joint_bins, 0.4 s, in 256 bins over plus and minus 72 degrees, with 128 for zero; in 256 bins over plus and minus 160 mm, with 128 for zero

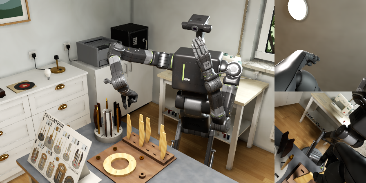R joints 117 49 -125 90 -49 103 43, 377 -314 1089, 3 -2 -100, -99 17 -3, 8, tips 15 30 124, 15 63 125, 6 44 74, -10 40 66, -22 39 59. L joints 29 -2 -18 136 -60 25 -168, 222 38 1453, -58 -62 53, -65 -4 -76, 96, tips 15 12 123, 21 -106 124, 4 -106 125, -13 -107 122, -28 -104 102. Torso joints 381. Base. Camera 1668 295 1885, -83 -35 -44, -39 92 0

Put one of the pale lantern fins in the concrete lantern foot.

123 128 128 126 130 119 135 22 128 128 128 128 128 128 128 128 128 128 128 128 128 128 128 128 128 128 128 128 128 128 255 128 128 128 128 128 128 128 128 128 128 128 128 128 128 128 128 128 128 128
